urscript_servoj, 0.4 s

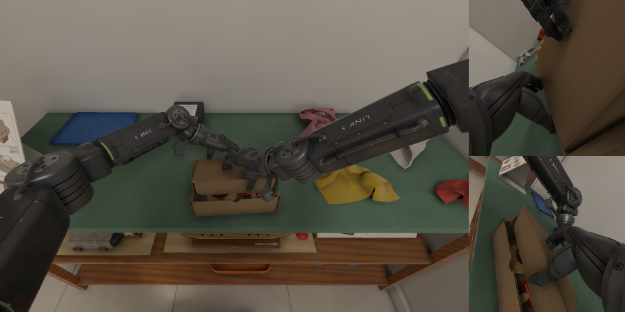R joints 121 25 -141 121 8 -22 111, 479 -11 113, 15 18 -97, 63 74 23, 67, tips 16 0 104, 20 82 105, 4 78 105, -8 34 53, -18 33 48. L joints 73 24 -83 61 -61 56 113, 593 34 47, 1 -18 -98, -5 98 -18, 81, tips 12 11 103, 18 -89 104, 3 -89 105, -10 -90 102, -24 -87 86. Torso joints 655. Base. Head 0 46. Camera 135 0 547, 70 0 -72, 0 -100 0
servoj([2.1080, 0.4415, -2.4638, 2.1063, 0.1480, -0.3834, 1.9373]) # right
rq_move(42) # right
set_thumb([0.016, 0.000, 0.104]) # right
set_index([0.020, 0.082, 0.105]) # right
set_middle([0.004, 0.078, 0.105]) # right
set_ring([-0.008, 0.034, 0.053]) # right
set_little([-0.018, 0.033, 0.048]) # right
servoj([1.2657, 0.4223, -1.4440, 1.0623, -1.0652, 0.9828, 1.9752]) # left
rq_move(0) # left
set_thumb([0.012, 0.011, 0.103]) # left
set_index([0.018, -0.089, 0.104]) # left
set_middle([0.003, -0.089, 0.105]) # left
set_ring([-0.010, -0.090, 0.102]) # left
set_little([-0.024, -0.087, 0.086]) # left
set_torso([0.655])
set_base([0.000, 0.000, 0.0000])
set_head([-0.0002, 0.7979])

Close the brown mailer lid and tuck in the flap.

servoj([2.1267, 0.3862, -2.4979, 2.0870, 0.1947, -0.3494, 1.9369]) # right
rq_move(84) # right
set_thumb([0.011, 0.003, 0.104]) # right
set_index([0.021, 0.076, 0.106]) # right
set_middle([0.005, 0.075, 0.105]) # right
set_ring([-0.008, 0.034, 0.054]) # right
servoj([1.2658, 0.4214, -1.4444, 1.0620, -1.0657, 0.9843, 1.9724]) # left
set_thumb([0.013, 0.010, 0.103]) # left
set_index([0.019, -0.094, 0.101]) # left
set_middle([0.003, -0.090, 0.105]) # left
set_little([-0.024, -0.088, 0.086]) # left
set_base([0.000, 0.000, -0.0002])
